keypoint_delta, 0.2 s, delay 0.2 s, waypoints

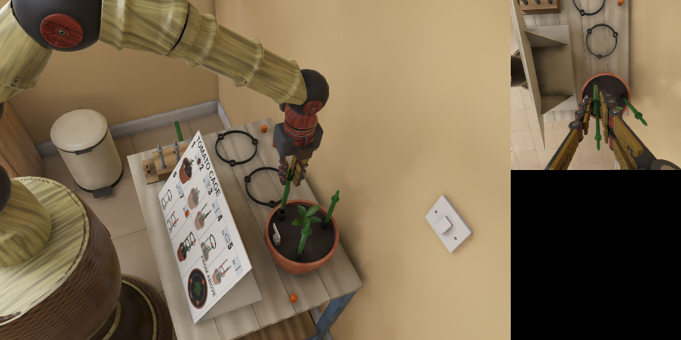R 115 812 554, 0 100 1, 94 0 33, 16. Base. Camera 1838, 3 82 57, 100 -4 0

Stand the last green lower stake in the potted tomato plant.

R500501500515501505486501494 B500501500
